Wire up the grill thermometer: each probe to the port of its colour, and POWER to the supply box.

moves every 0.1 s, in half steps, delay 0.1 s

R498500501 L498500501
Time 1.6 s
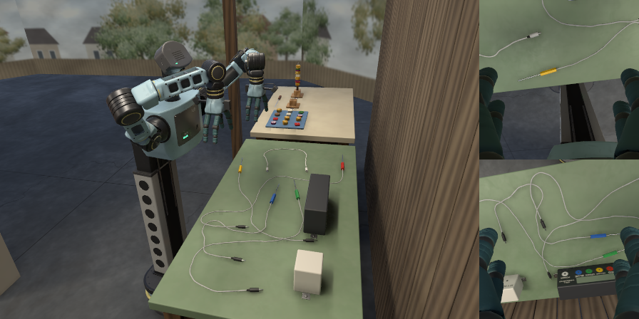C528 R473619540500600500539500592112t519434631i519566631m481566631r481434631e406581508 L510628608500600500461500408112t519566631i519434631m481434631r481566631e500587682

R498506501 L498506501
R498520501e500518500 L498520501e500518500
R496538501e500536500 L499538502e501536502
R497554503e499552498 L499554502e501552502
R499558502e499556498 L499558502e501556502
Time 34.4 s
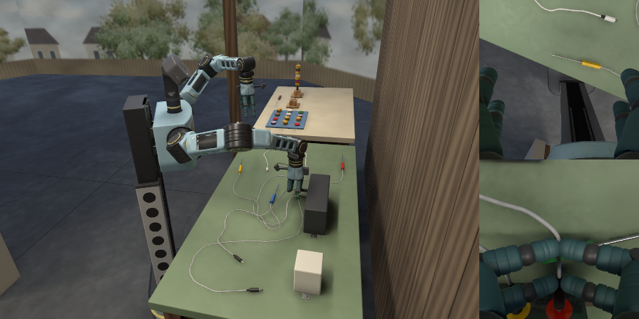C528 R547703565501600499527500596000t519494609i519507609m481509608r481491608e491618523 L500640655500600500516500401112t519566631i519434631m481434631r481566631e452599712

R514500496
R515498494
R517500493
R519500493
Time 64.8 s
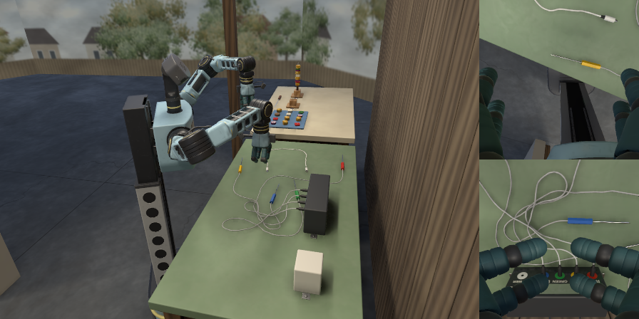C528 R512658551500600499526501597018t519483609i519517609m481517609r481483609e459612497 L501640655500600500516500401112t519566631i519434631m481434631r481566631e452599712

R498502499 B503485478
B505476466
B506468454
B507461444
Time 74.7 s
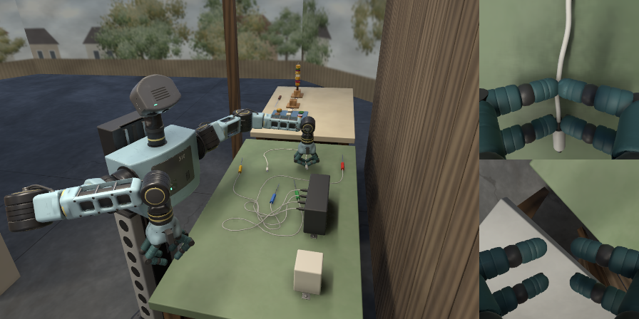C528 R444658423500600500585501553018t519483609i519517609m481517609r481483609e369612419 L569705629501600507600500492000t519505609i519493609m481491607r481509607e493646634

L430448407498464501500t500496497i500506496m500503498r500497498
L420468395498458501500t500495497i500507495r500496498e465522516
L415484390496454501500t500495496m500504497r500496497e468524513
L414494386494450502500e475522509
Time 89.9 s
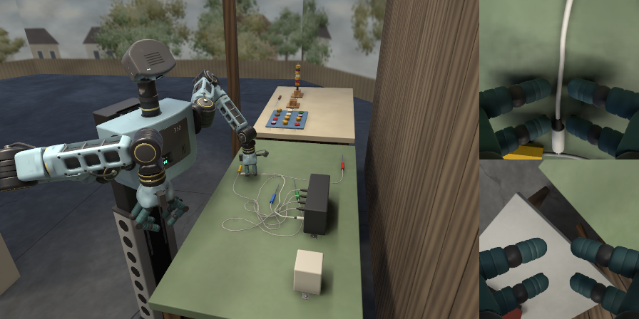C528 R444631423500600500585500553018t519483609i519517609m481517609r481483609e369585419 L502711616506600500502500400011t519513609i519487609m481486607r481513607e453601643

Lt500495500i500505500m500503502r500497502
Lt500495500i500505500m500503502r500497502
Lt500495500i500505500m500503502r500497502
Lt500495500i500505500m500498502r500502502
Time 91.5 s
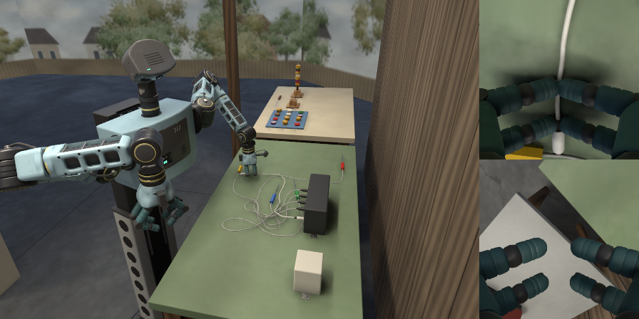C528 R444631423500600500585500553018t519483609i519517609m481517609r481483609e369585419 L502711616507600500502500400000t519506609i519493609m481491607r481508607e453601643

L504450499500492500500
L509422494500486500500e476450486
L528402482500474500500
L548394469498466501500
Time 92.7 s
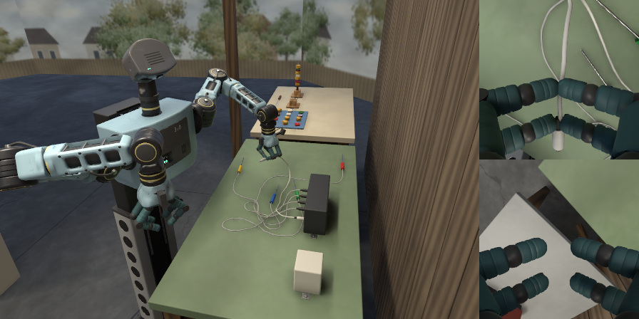C528 R444631423500600499585501553018t519483609i519517609m481517609r481483609e369584419 L523678593504600503559500419000t519506609i519493610m481491608r481508608e469601642

L483496360498426501500
L477498359498422501500
L475500358496422501500
L473500358496420501500
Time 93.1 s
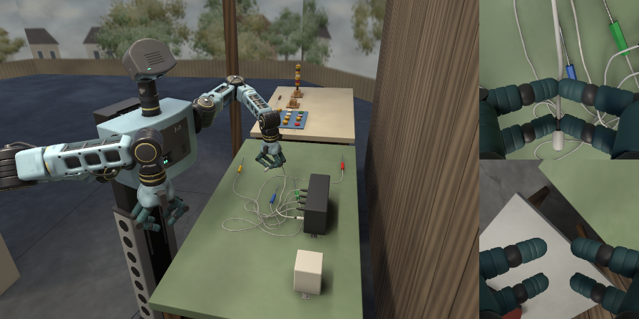C528 R444631423500600499585501553018t519483609i519517609m481517609r481483609e369584419 L522677570502600504587500450000t519506609i519493610m481491608r481508608e489608636

L473500358496420501500
L473500358496420501500
L473502358496420499500e590552379
L473504358496420499500e578542372
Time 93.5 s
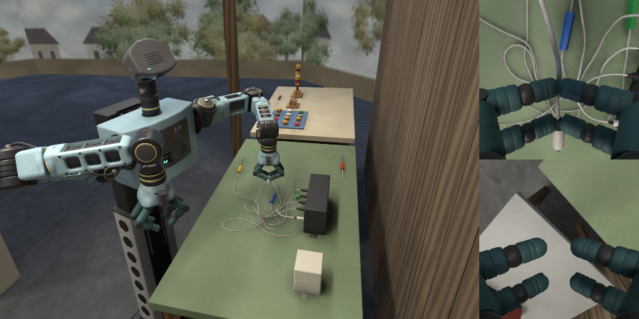C528 R444631423500600499585501553018t519483609i519517609m481517609r481483609e369584419 L518677546500600503600500493000t519506609i519493610m481491608r481508608e508619620

L471508361496422499500
L469514361496422499500
L469520361496424499500
L469526361496426499500
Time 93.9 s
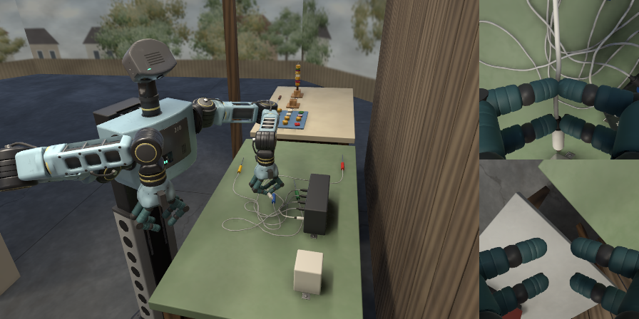C528 R444631423500600499585501553018t519483609i519517609m481517609r481483609e369584419 L514678523499600502593500537000t519506609i519493610m481491608r481508608e520626598

L468532364495430497500
L467538366497434497500
L467542368497436497500
L467544368497440497500
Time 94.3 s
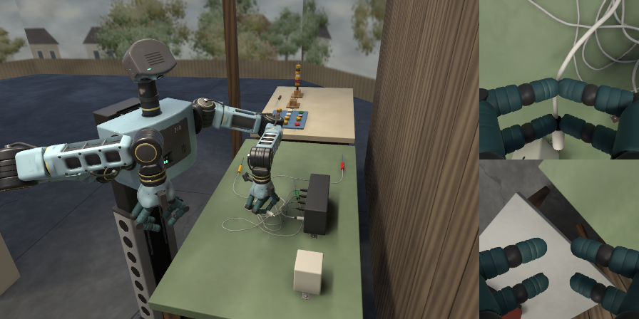C528 R444631423500600499585501553018t519483609i519517609m481517609r481483609e369584419 L509682500500600501571499571000t519506609i519493610m481491608r481508608e522632575

L469546369495444497500
L473548368495448497500
L486552369496454499500e438528382
L500556374498462499500e428522385
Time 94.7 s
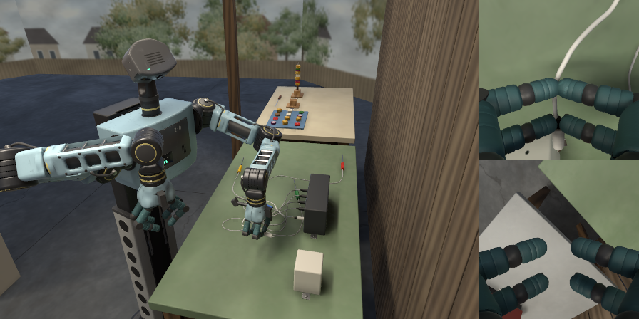C528 R444631423500600500585501553018t519483609i519517609m481517609r481483609e369584419 L504690478501600501544499590000t519506609i519493610m481491608r481508608e516637553

L528558393498474499500
L550558416
L560548447
L556534471
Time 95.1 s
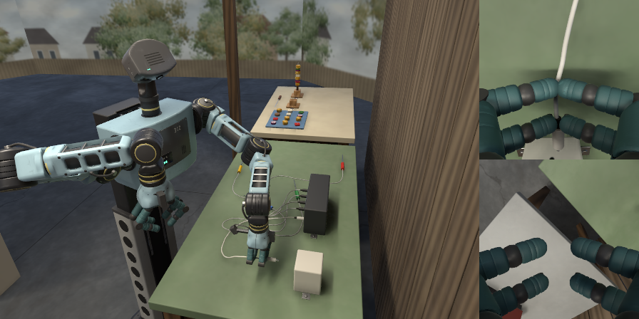C528 R444631422500600500585501553018t519483609i519517609m481517609r481483609e369584419 L506699459500600501528499596000t519506609i519493610m481491608r481508608e505639534

L538520488
L522510498
hold
hold
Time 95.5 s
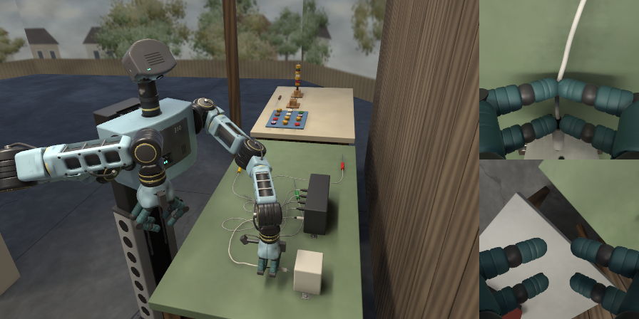C528 R444631423500600500585501553018t519483609i519517609m481517609r481483609e369584419 L513703454501600500527500596000t519506609i519493610m481491608r481508608e501638529

hold
hold
hold
L509500502499500498500
L517500502499502496500
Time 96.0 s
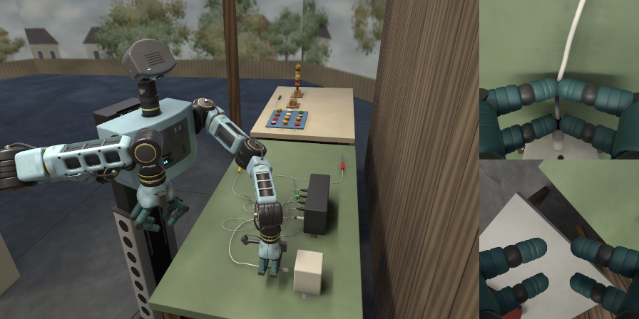C528 R444631423500600500585500553018t519483609i519517609m481517609r481483609e369584419 L513703454501600500527500596000t519506609i519493610m481491608r481508608e501638530

L521500501
L518500499
L514500498
L512500499
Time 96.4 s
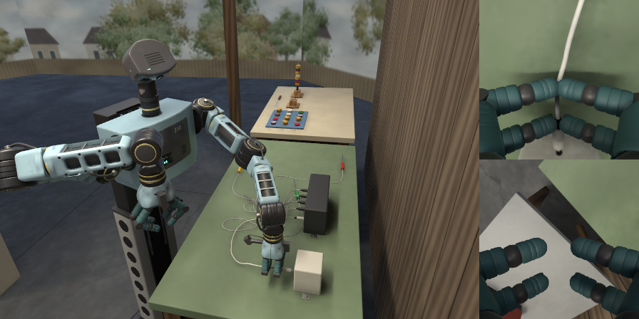C528 R444631423500600500585501553018t519483609i519517609m481517609r481483609e369584419 L517703454503600499528500596000t519506609i519493610m481491608r481508608e500637529

L512500499
L512500499
hold
hold
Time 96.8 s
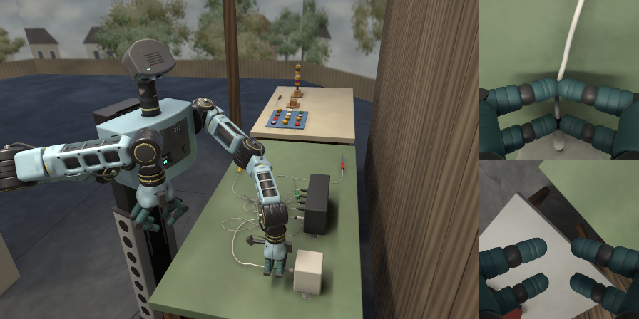C528 R444631423500600500585500553018t519483609i519517609m481517609r481483609e369584419 L518703454503600499528500596000t519506609i519493610m481491608r481508608e499636528

hold
hold
L511502501
L515502500
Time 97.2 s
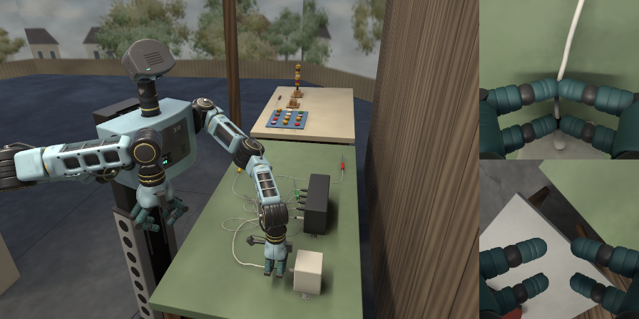C528 R444631423500600500585500553018t519483609i519517609m481517609r481483609e369584419 L518703453503600499528500596000t519506609i519493610m481491608r481508608e499636527

L518500499
L523500500
hold
hold
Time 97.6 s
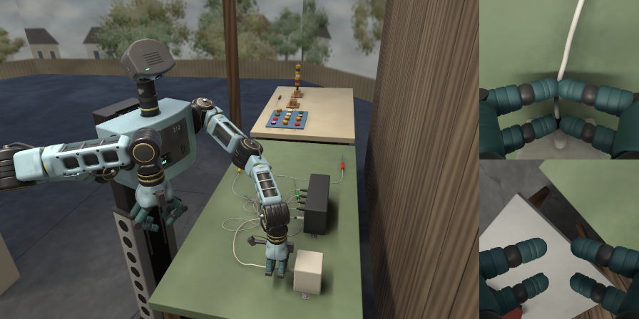C528 R443631423500600500585500553018t519483609i519517609m481517609r481483609e369584419 L519703453504600499528500596000t519505609i519493610m481491608r481508608e499636526

L513502501
hold
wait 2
L507502502
L503502503
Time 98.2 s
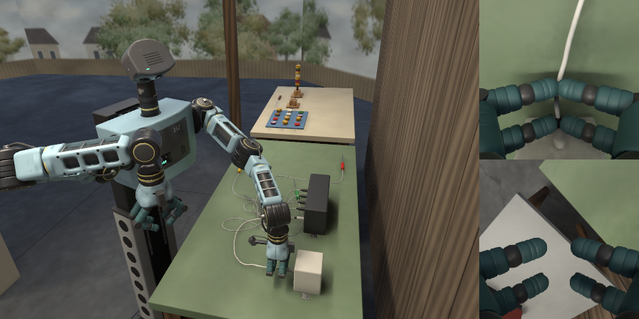C528 R443630423500600500585500553018t519483609i519517609m481517609r481483609e369584419 L520703453504600499528500596000t519505609i519493610m481491608r481508608e498635526

L499502504
L497502505
hold
hold
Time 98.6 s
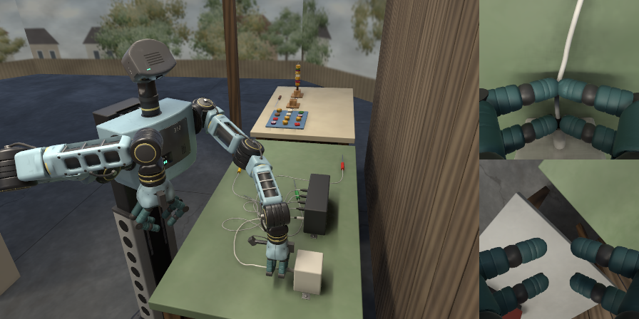C528 R444631423500600500585500553018t519483609i519517609m481517609r481483609e369584419 L519703453504600499528500596000t519505609i519493610m481491608r481508608e499636527

hold
Lt500496497m500504498r500496498
Lt500497498i500505497m500502499r500498499
hold
Lt500498498i500503497m500501499r500499499
Lt500505499i500497498m500496500r500504500
Lt500512500i500490500m500491501r500510501
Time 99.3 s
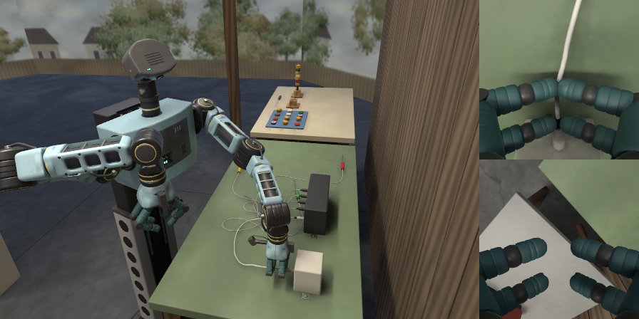C528 R444631423500600500585501553018t519483609i519517609m481517609r481483609e369584419 L519703453503600499528500596000t519506610i519493610m481490608r481509608e499636527

Lt500513500i500488500m500490501r500511501
Lt500510500r500509501
hold
Lr500502500
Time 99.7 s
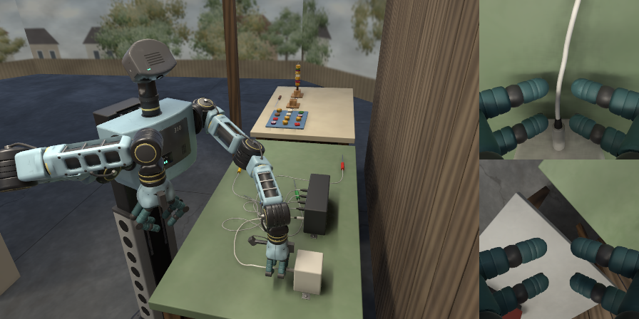C528 R444631423500600500585501553018t519483609i519517609m481517609r481483609e369584419 L519703453503600499528500596020t519518609i519483609m481481609r481518609e499636527

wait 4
L501500502
L499492502
L493476504
L488460518
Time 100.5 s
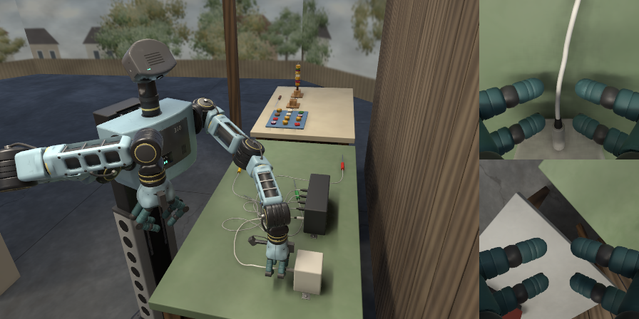C528 R444631423500600500585500553018t519483609i519517609m481517609r481483609e369584419 L519703453503600499528500596024t519520609i519480609m481480609r481520609e500636528

L486446541
L491450575500502500500
L497464606501506502500
L503482628501512502500
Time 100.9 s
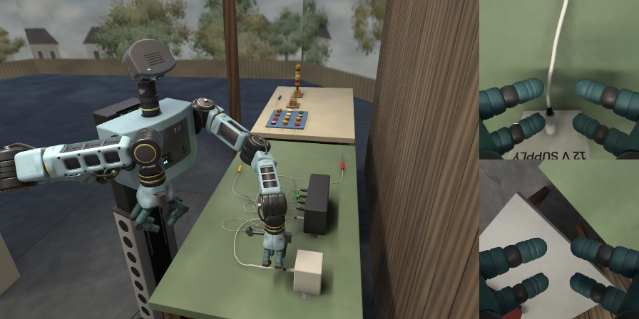C528 R444631422500600500585500553018t519483609i519517609m481517609r481483609e369585419 L517696458504600499528500596024t519520609i519480609m481480609r481520609e507636535

L506494639501518504500
L507498643503520503500
L507500643503522503500
L508500641503524503500
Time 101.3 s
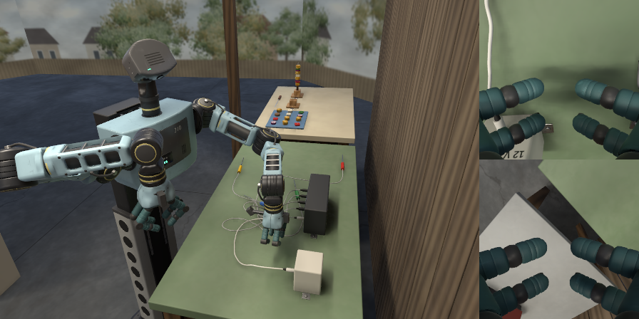C528 R444631423500600500585500553018t519483609i519517609m481517609r481483609e369585419 L518693479503600498536501593024t519520609i519480609m481480609r481520609e517638557

L508502641503526503500
L506502641503528503500
L506502641502528501500
L504502642502526501500
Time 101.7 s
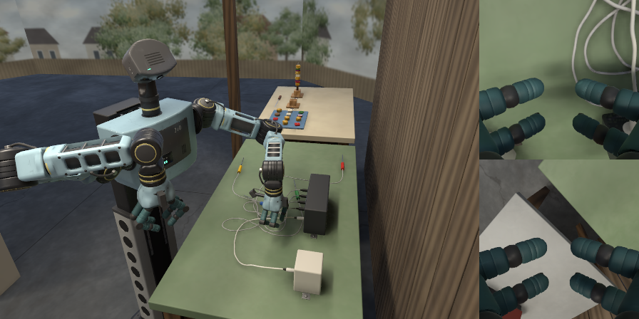C528 R444631423500600500585500553018t519483609i519517609m481517609r481483609e369585419 L520693502502600498549501587024t519520609i519480609m481480609r481520609e520638580

L503502642503524503500
L502502640503522503500
L501502636502520501500
L501500622502516501500
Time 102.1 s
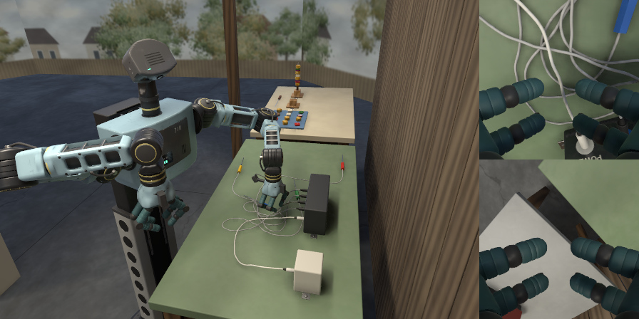C528 R444631423500600500585500553018t519483609i519517609m481517609r481483609e369584419 L521693525501600498561501579024t519520609i519480609m481480609r481520609e517633602

L499502599502512501500
L500500568502508501500
L498502538
hold
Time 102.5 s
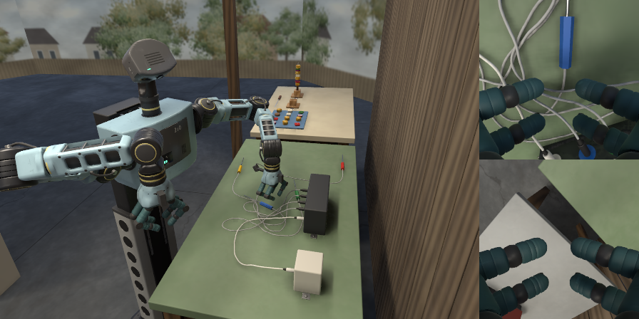C528 R444631423500600500585500553018t519483609i519517609m481517609r481483609e369584419 L521693542500600499567501574024t519520609i519480609m481480609r481520609e510625617

hold
hold
L492516508
L485532514
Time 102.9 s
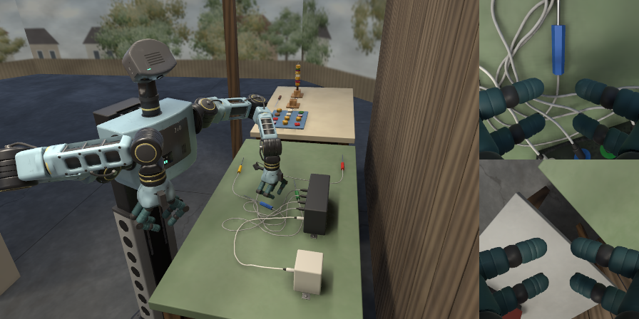C528 R444631423500600500585501553018t519483609i519517609m481517609r481483609e369584419 L521694544500600500567500574024t519520609i519480609m481480609r481520609e509625619

L477558521
L475572521
L480574518
L486564510
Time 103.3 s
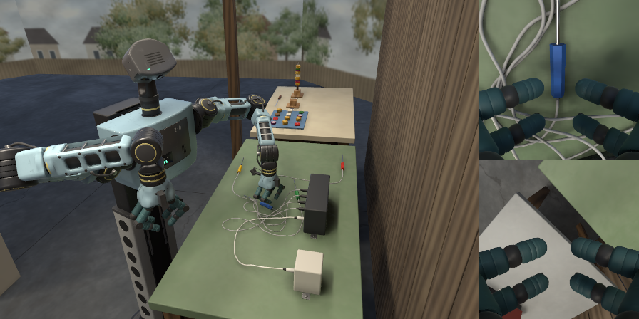C528 R444631423500600500585501553018t519483609i519517609m481517609r481483609e369584419 L518703547500600500567500574024t519520609i519480609m481480609r481520609e507626620

L493550504
L497536503
hold
L498510501
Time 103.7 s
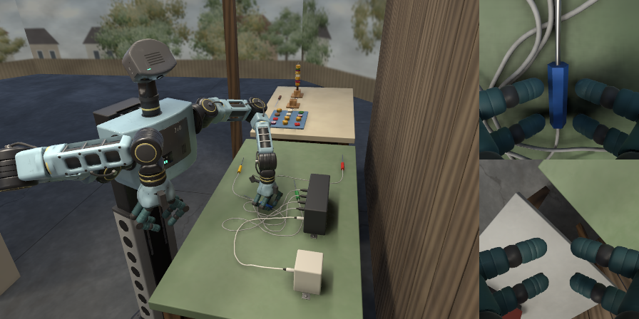C528 R444631423500600500585501553018t519483609i519517609m481517609r481483609e369584419 L517711548500600500567500574024t519520609i519480609m481480609r481520609e507628619

hold
Lt500495500i500505500m500505500r500495500
hold
Lm500505500
Lt500495500i500505500m500505500r500495500
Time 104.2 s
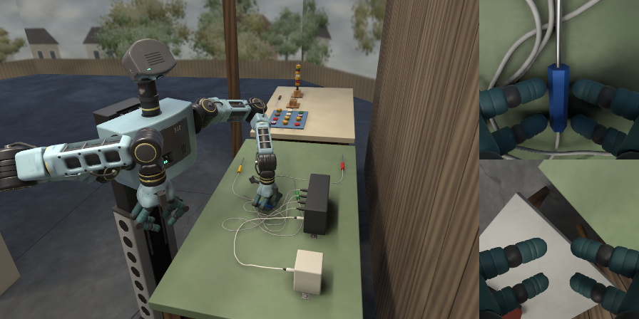C528 R444631423500600500585501553018t519483609i519517609m481517609r481483609e369584419 L517711548500600500567500574017t519517609i519483609m481483609r481517609e507629619

Lt500495500i500505500m500505500r500495500
Lt500501500i500500501m500500501r500498500
Lt500500499i500502498m500502498r500498498
L501504502t500498498i500504497m500504497r500496497
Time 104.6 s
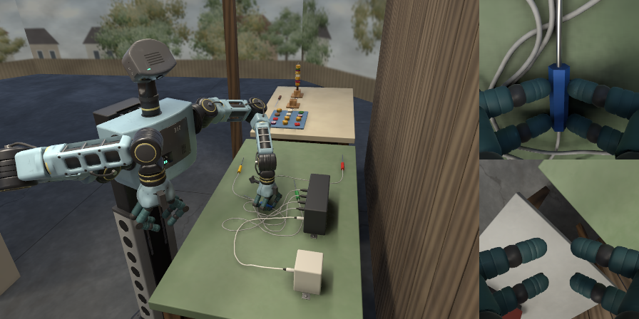C528 R444631423500600500585501553018t519483609i519517609m481517609r481483609e369584419 L517711548500600500567500574012t519514609i519486609m481486609r481514609e507629619

Lt500496497i500506496m500506496r500494496
hold
Lr500495497
hold
Lt500497499
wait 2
L501488504502502499500
L502476506500508500500
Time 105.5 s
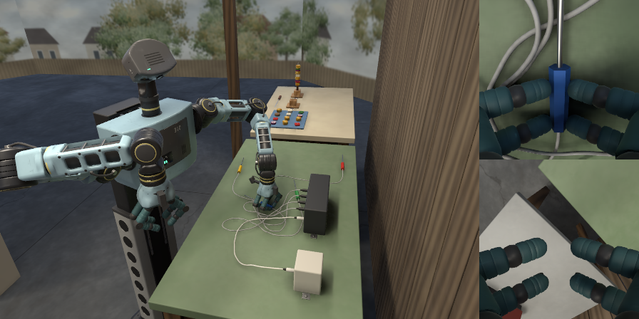C528 R444631423500600500585501553018t519483609i519517609m481517609r481483609e369584419 L517711548500600500567500574011t519513608i519487608m481487608r481513608e507629619

L504472514500530500500
L506476521500552500500
L507484527500568500500
L509492527500574500500
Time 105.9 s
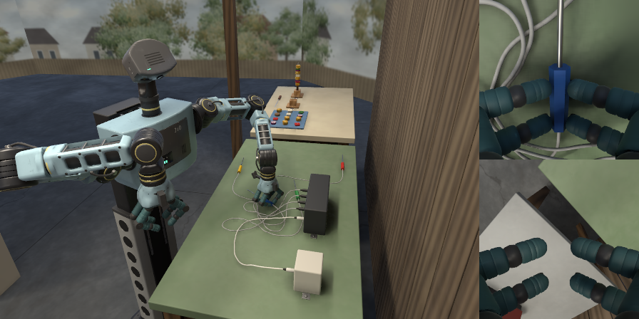C528 R444631423500600500585501553018t519483609i519517609m481517609r481483609e369584419 L518707550500600500580500560011t519513608i519487608m481487608r481513608e506626621

L509496527500576500500
L509500525500576500500
L509500525500578500500
L509504527502578499500
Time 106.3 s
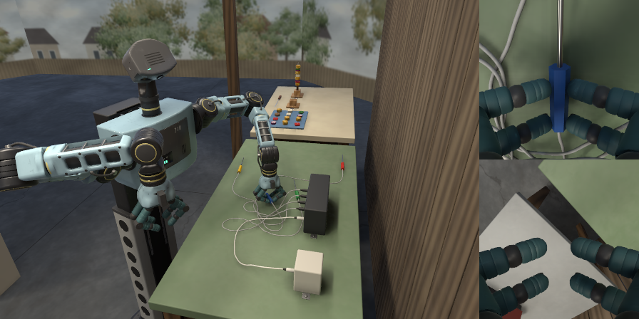C528 R444631423500600500585501553018t519483609i519517609m481517609r481483609e369584419 L519706554500600500598500521011t519513608i519487608m481487608r481513608e504623624

L510510528502576499500
L509518527500570500500
L508524521500548500500
L503528512
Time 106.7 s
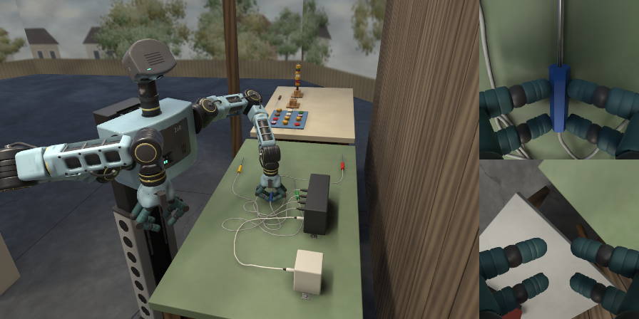C528 R444631423500600500585501553018t519483609i519517609m481517609r481483609e369584419 L521708559500600500598500479011t519513608i519487608m481487608r481513608e503621625

hold
L499512502
hold
hold
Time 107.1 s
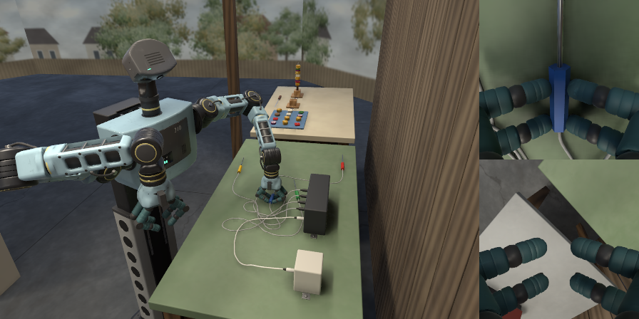C528 R444631423500600500585501553018t519483609i519517609m481517609r481483609e369584419 L521711560500600500596500473011t519513608i519487608m481487608r481513608e503622625

hold
L498502501500502500500t500499499i500503498m500503498r500498498
Lt500499500i500499500m500499500r500499500
Lt500502500i500498500m500498500r500502500
Lt500504500i500496500m500496500r500504500
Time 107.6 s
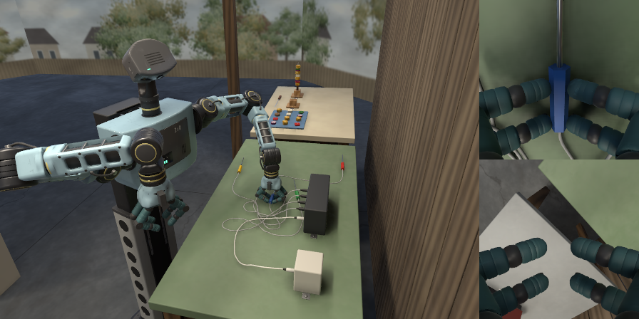C528 R444631423500600500585501553018t519483609i519517609m481517609r481483609e369584419 L521711560500600500596500472012t519514608i519486608m481486608r481514608e503622625

Lt500508500i500493500m500493500r500508500
Lt500508500i500492500m500493500r500508500
Lt500506501i500495501m500493501r500508501
Lt500504501m500495501r500506501
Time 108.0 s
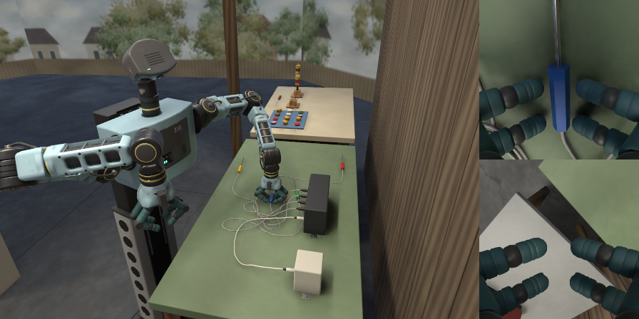C528 R444631423500600500585501553018t519483609i519517609m481517609r481483609e369584419 L521711560500600500596500472027t519522608i519479608m481479608r481522608e503622625

Lm500496501
L501502502r500503501
L501494502t500499500i500502500m500501500r500499500
L501480502t500497499i500504498m500505498r500495498
L499456502t500495497i500507496m500508496r500492496
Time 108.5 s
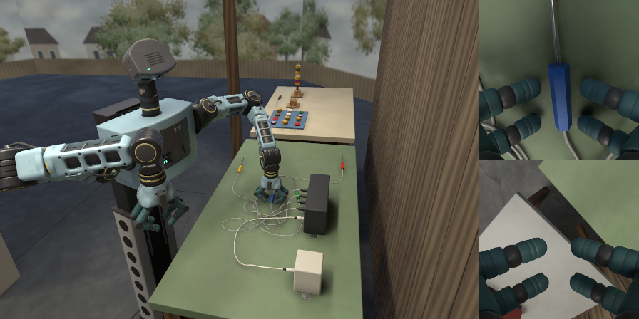C528 R444631423500600500585501553018t519483609i519517609m481517609r481483609e369584419 L521711560500600500596500472029t519524609i519478609m481476609r481525609e503622625

L495432503t500495498m500508497
L489412511t500501502i500496502m500498502r500501502
L481396522t500502502
L473390530i500494503
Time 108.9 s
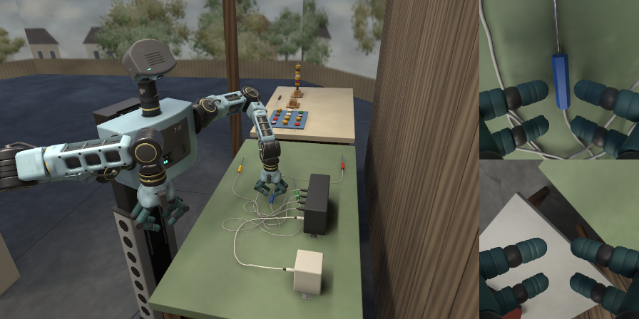C528 R444631423500600500585501553018t519483609i519517609m481517609r481483609e369584419 L521702560500600500596500472019t519519607i519484606m481483606r481518606e500618628

L466388536e435442544
L466402536t500501500e432452541
L471422530e440466532
L481448522
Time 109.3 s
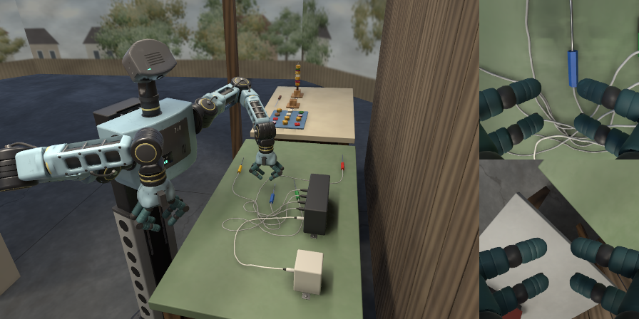C528 R444631423500600500585501553018t519483609i519517609m481517609r481483609e369585419 L516683566501600500596499472027t519522609i519478609m481478609r481522609e491608635

L489472513
hold
L499498502
hold
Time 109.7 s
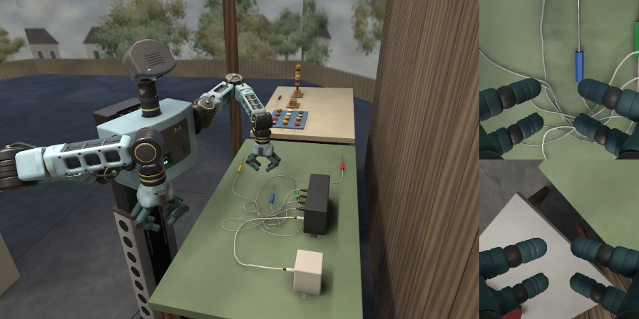C528 R444631423500600500585501553018t519483609i519517609m481517609r481483609e369585419 L514677568500600500596500472028t519522609i519478609m481478609r481522609e485605637

hold
hold
hold
hold
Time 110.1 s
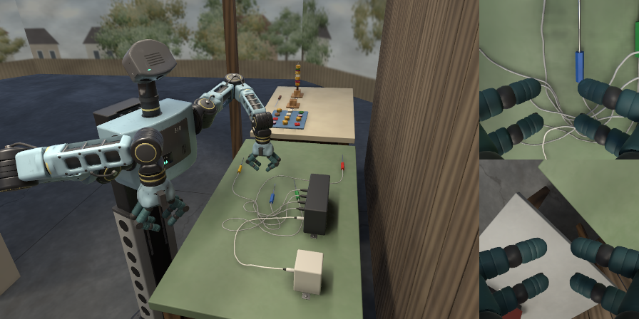C528 R444631423500600500585501553018t519483609i519517609m481517609r481483609e369585419 L514677569500600500596500472028t519522609i519478609m481478609r481522609e486605637

hold
hold
hold
hold
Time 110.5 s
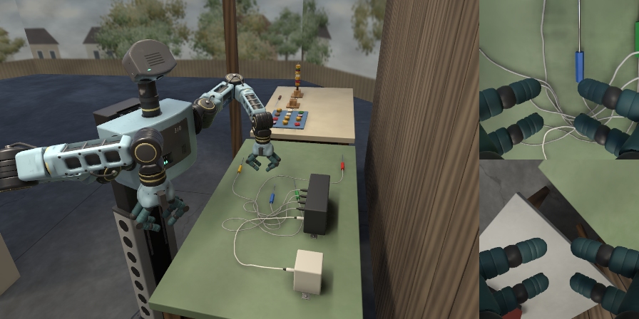C528 R444631423500600500585501553018t519483609i519517609m481517609r481483609e369585419 L514677569500600500596500472028t519522609i519478609m481478609r481522609e486605637

done
